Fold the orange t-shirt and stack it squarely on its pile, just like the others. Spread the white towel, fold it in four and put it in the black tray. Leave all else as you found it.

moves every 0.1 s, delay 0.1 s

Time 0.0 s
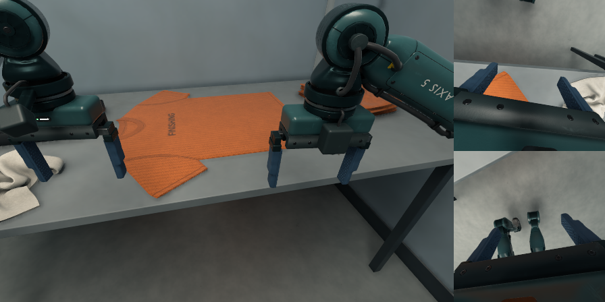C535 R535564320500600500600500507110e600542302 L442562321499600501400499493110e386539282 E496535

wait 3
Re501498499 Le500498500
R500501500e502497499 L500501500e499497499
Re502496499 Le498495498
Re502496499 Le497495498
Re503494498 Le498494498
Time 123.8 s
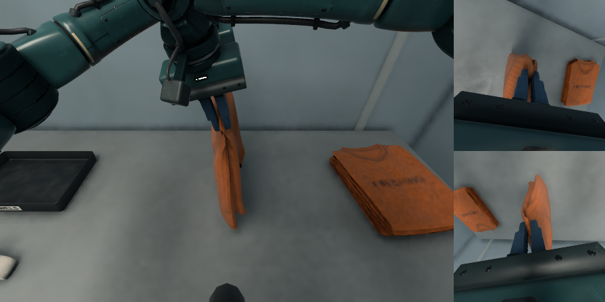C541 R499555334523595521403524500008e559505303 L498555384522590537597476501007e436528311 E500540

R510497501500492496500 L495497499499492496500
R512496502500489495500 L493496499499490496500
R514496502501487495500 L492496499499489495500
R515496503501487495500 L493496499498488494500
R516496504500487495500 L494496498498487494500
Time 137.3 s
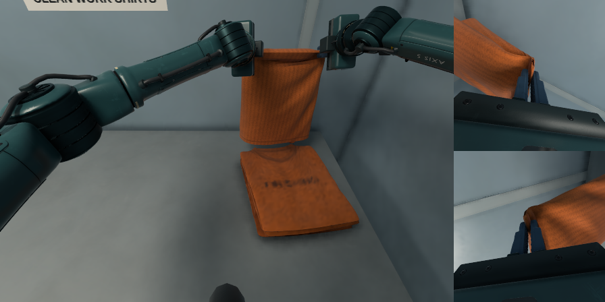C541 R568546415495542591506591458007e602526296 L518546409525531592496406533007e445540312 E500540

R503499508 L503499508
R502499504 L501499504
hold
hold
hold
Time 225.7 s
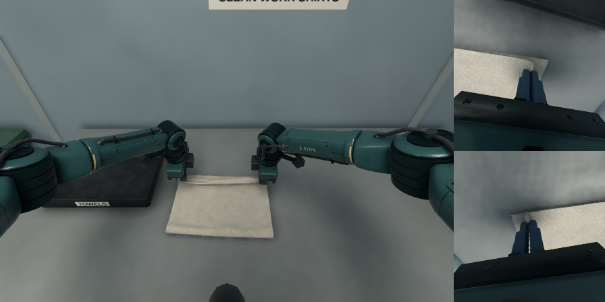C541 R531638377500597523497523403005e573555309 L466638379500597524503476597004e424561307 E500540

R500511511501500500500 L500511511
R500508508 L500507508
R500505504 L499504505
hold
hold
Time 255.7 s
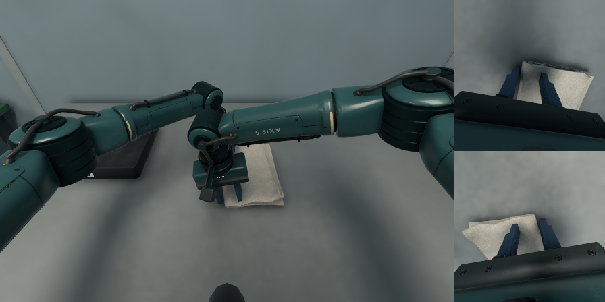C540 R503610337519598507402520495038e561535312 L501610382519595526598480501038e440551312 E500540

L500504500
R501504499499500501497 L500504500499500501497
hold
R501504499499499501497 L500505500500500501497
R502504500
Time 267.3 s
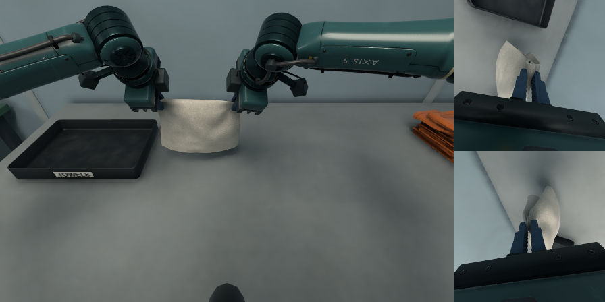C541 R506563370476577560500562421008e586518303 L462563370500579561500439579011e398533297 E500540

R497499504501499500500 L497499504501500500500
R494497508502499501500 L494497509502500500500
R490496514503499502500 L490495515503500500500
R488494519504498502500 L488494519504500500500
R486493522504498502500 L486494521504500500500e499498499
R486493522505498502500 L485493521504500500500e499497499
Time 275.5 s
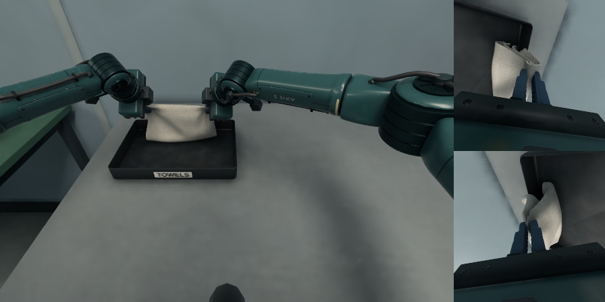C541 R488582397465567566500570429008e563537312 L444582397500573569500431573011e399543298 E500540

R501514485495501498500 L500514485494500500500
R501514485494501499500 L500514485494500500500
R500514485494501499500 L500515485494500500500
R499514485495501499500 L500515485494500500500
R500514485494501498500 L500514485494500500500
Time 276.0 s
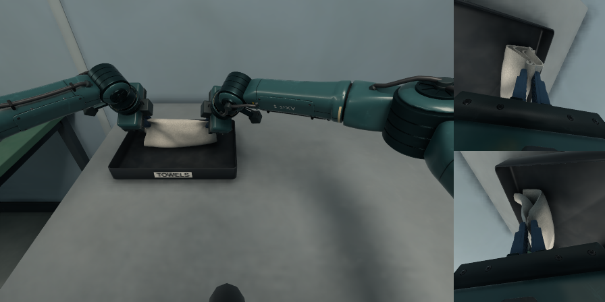C541 R488590389468574560500563422008e565538311 L444590389500580561500439580010e397545296 E500540

R500514485494501498500 L500514485493500500500
R500515485494501498500 L500515485492500500500
R500516485494501498500 L500515486492500500500
R500515485493501498500 L500515486493500500500
R500515485493501498500 L500515485493500500500
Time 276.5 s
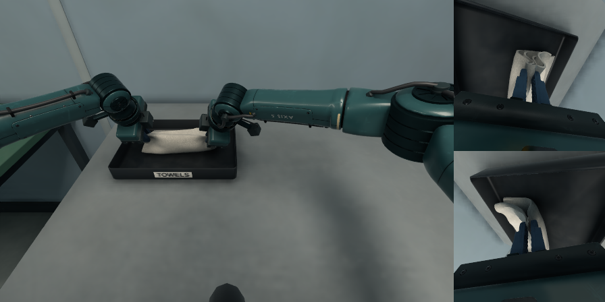C541 R488597381472580552500555416008e565539311 L444597381500587550500450587010e395546295 E500540

R500514485494501499500 L500514485492500500500
R500513485494501499500e499500501 L501513485492500500500
R500511486494501498500 L501512486493500500500
R499509488494501498500 L500510488494500500500
R500508490 L499507491495500500500
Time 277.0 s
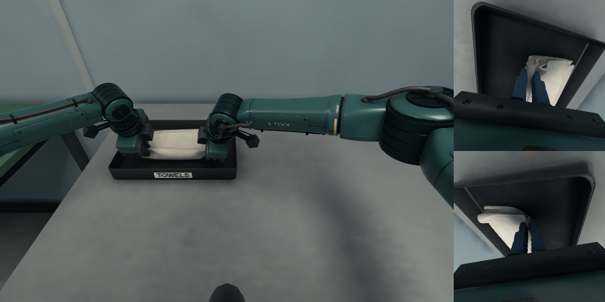C540 R488604374475586544500545411008e564541312 L444605374500592538500462592010e395548295 E500540

R501505493497500500500 L500504494496500500500
L500502496
R500501499
hold
hold
R500501495497500500500 L500502496498501499500
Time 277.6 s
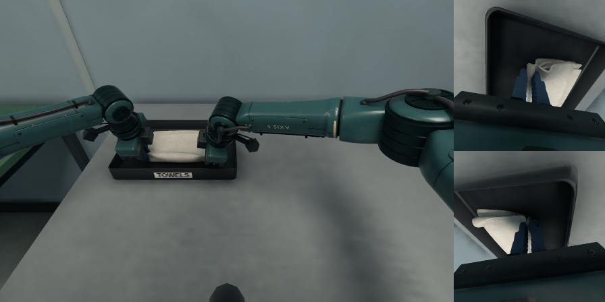C541 R488606371476588541500542409008e564541312 L444606371500594534500466594010e395549295 E500540

R501502492496501500500 L501503492496501499500
R501502493497501499500
R500501497498500499500
L500501499499500500500
hold
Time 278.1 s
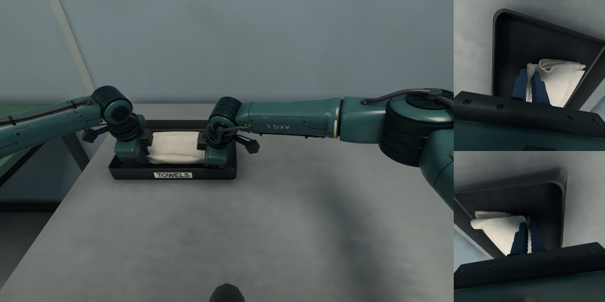C540 R488607369477589538500539408008e565541312 L444607369501595531500469595010e395549294 E500540

R500501499500500501521 L500500499500500500518
L500500500
hold
hold
L500500500
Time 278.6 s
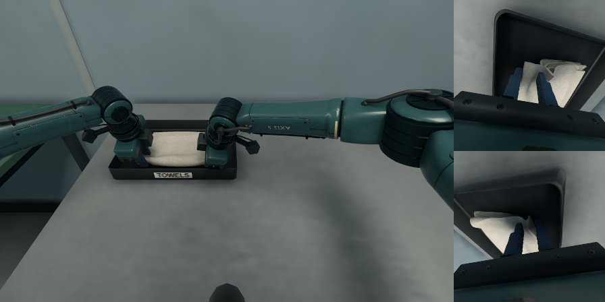C540 R488607369476589538500539408027e565542312 L444607369501595531500469595028e394549294 E500540

hold
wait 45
R500499499 L500498498
R500497497 L500496496499500501500
R500493495 L500493495
R500491495 L500491496
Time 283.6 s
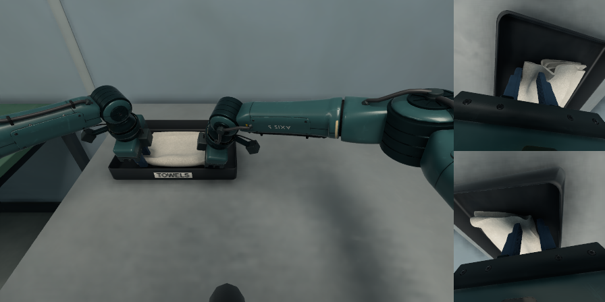C541 R488607368476589538500539408029e565541311 L444606368500595531500469595028e394549294 E500540

R500488496 L500488496
R500487497 L500487496
R500486497 L500487497
R500487497 L500486498
R501486498 L500486498e498491499
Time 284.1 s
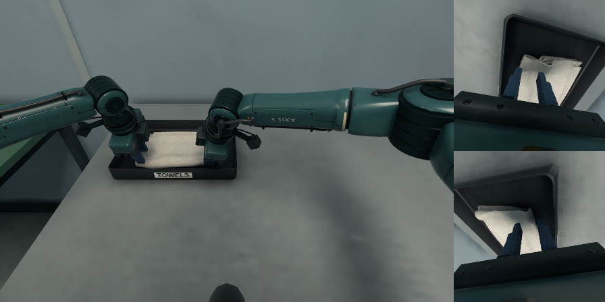C541 R488601366476589538499539408029e567538311 L444600366500595530501470595028e393546293 E500540

R501487498 L500487498
R500488498 L500488498
R499489499 L500490498
R500492500 L500492499
R500495500 L501494500
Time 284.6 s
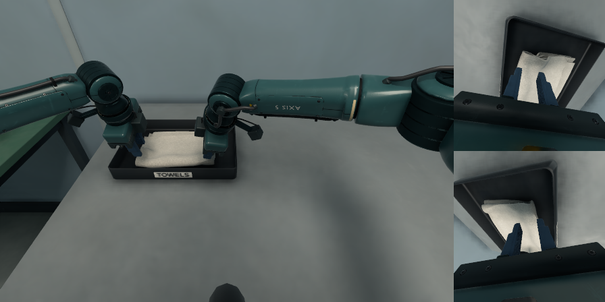C541 R488593365476589538499539408029e568534311 L444593365500595530501470595028e392543293 E500540

hold
hold
hold
R499500502500497498540 L499500501500500500495
R498500503501494496540
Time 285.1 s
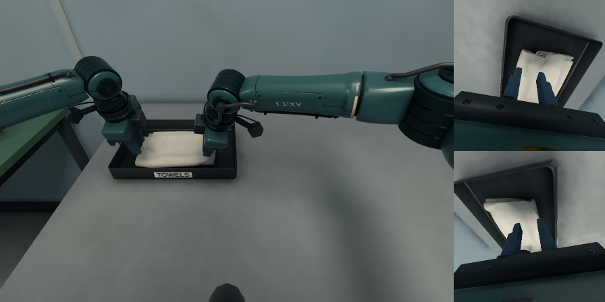C541 R488592365476589538499539408029e568533311 L444592365500595530500470595028e392542293 E500540

R497500504502491495540 L499501502501500500495
R497500506503489493532
R497501507503487491500 L499502502500500500495
R495501507503486491500 L499502503
R496501507503485491500 L500502503500500500496
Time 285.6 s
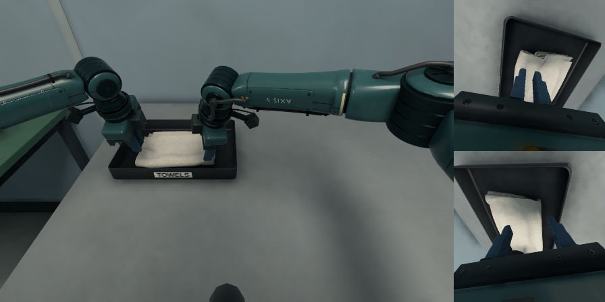C540 R487592367479591537520541411069e563533311 L443592366500595531501469595013e392542293 E500540

R496501507503485491500 L500502502
R496501507503486491500 L499503502501499500497
R496501507503486491500 L499503502
R496502507503485491500 L499503502501500499497
R497502506503485490500 L499504503
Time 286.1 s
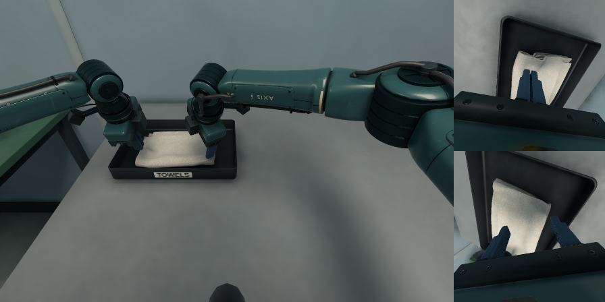C541 R485593371485592537549539422075e556533311 L443594367500595532500468595002e393543293 E500540

R497502506503486490500 L499504503500500500500
R497502506504486491500 L500504502
R497503506504486491500 L500505502
R497503506503485491500 L499505502501500500500
R496502506503485491500 L499505502
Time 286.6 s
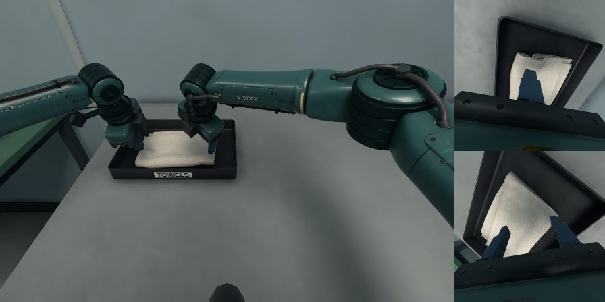C541 R483594375491592539574533441075e549534311 L443596368500595532500468595000e393544294 E500540

R497503506503486491500 L500505502
R497504506503486491500 L500505502
R498505505502485491500 L500506502
R498507505502485491500 L500507502501500500500
R498509505502485491500 L500508502
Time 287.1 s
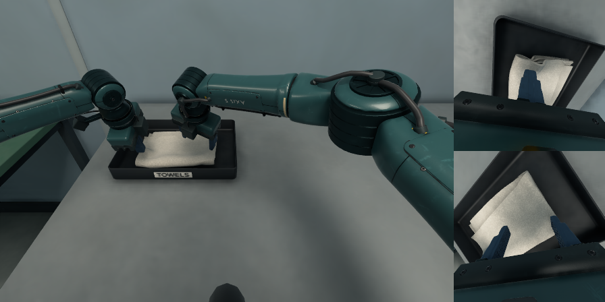C541 R482596378495591542591521465075e544535310 L443599369500595533500467595000e393545294 E500540

R497512505501485491500 L500509502
R498514505501486491500 L500510502501500500500
R498515504501487492500 L501509502
R499512503501489494500 L500508501
R499510502501492495500 L500506501
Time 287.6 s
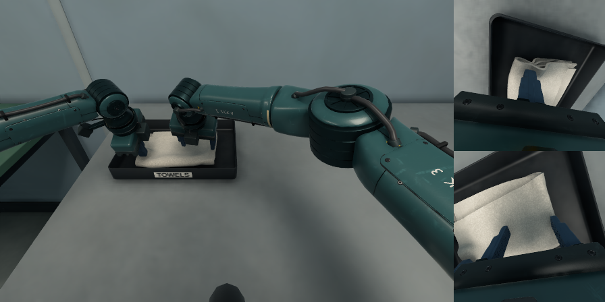C541 R481602380499590543599505491075e538540309 L443603371500594534500466594000e394547294 E500540

R500506502501494496500 L500504501
R499503501 L500502501
hold
hold
hold
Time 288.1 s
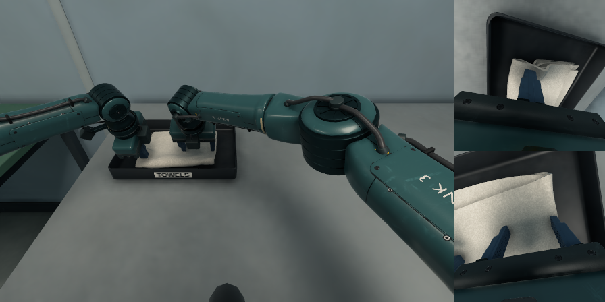C541 R480605381500590544600500500075e536542309 L443605371500594534500466594000e394548294 E500540

R500501500
hold
R500501500
R500501500
R500502500
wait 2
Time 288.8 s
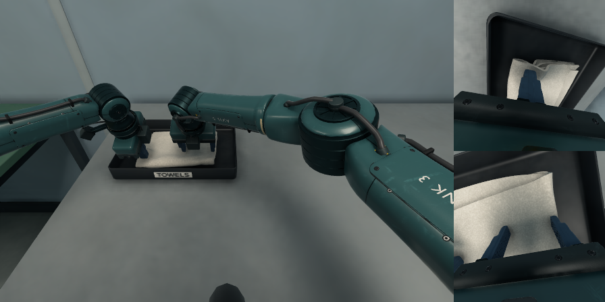C540 R480606381500590544600500500075e536542309 L443605371500594534500466594000e394548294 E500540

R500501500
hold
hold
R500501500
hold
hold
R500501500
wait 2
L500501502
L500502504
L501503506
L501503507
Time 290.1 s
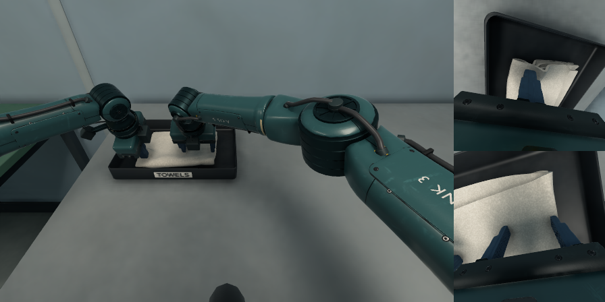C540 R480606381500590544600500500075e536542309 L443606372500594534500466594000e395549295 E500540

L500503509
L500502510
L500501511501500500500
L500500511
L500500511
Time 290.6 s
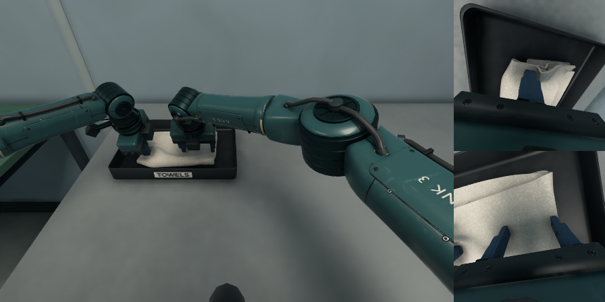C540 R480606381500590544600500500075e536542309 L443607376500594534500466594000e398549297 E500540

L500500511e507497505
L500500511501500500500
L500500511
L499501511
L500501511
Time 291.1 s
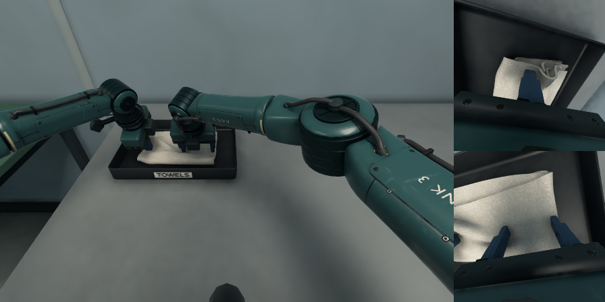C540 R480606381500590544600500500075e535542309 L443607382500594535500465594000e401549300 E500540

L500500510501500500500
L499500508
L499501507
L499501505
L500501503
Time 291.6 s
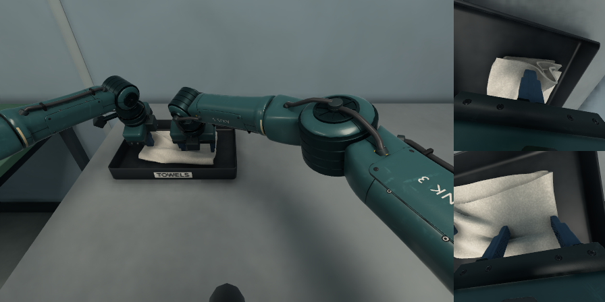C540 R480606381500590544600500500075e535542309 L443606387500593536500464593000e405549302 E500540

hold
hold
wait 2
L499501499
L499501497
L499501495
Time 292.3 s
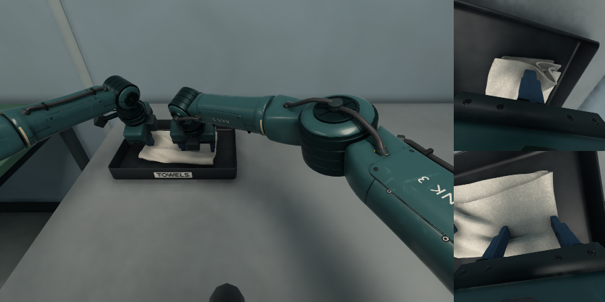C540 R480606381500590544600500500075e535542309 L443606387500593536500464593000e405549302 E500540

L500501493
L500501492499500501500
L500500491
L500500491499500500500
L500500491
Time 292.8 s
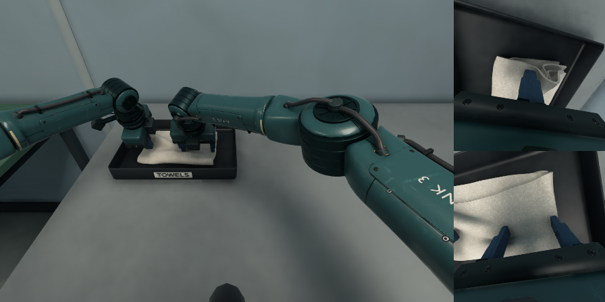C541 R480606381500590544600500500075e535542309 L443607383500593535500465593000e402549300 E500540

L500501492
L500500493
L500500495499500500500
L500500497
hold
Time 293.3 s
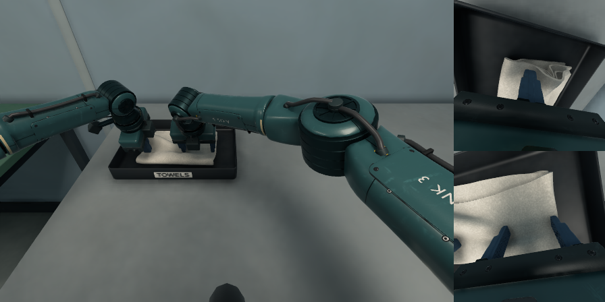C540 R480606381500590544600500500075e536542309 L443607379500594534500466594000e400549298 E500540

hold
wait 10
L500501502
L500502505
L500502507
L500501507
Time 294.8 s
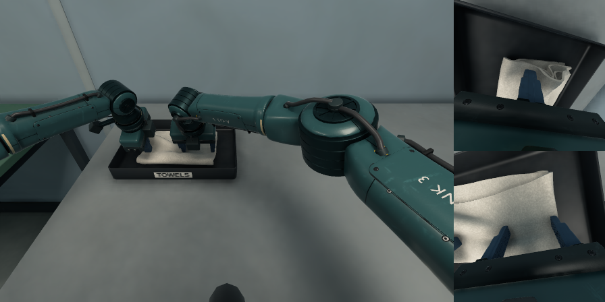C540 R480606381500590544600500500075e536542309 L443607380500594534500466594000e400549299 E500540

L499501504
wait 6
L500501500
hold
hold
L500501500
hold
hold
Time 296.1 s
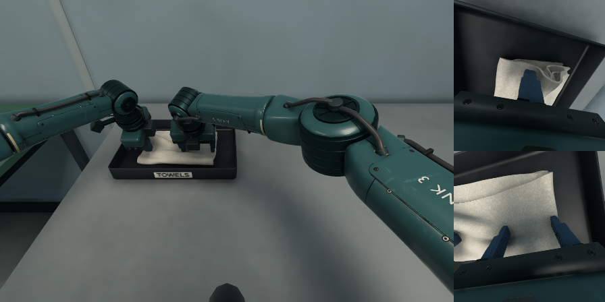C540 R480606381500590544600500500075e536542309 L443608382500594534500466594000e402550299 E500540

L500501501
hold
L500501500
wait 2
L500501499
L500501498
L500501496
L500501495
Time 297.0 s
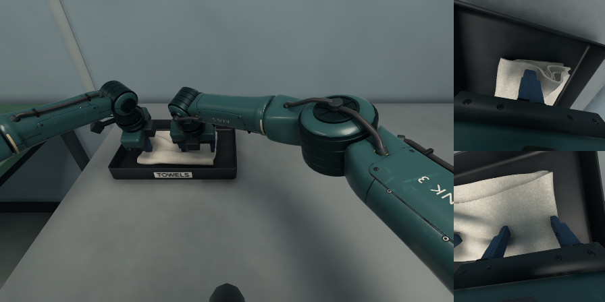C540 R480606381500590544600500500075e536542309 L443608381500594534500466594000e401550299 E500540

L500500495
L500500496
L500501496
L500501496
L500501495
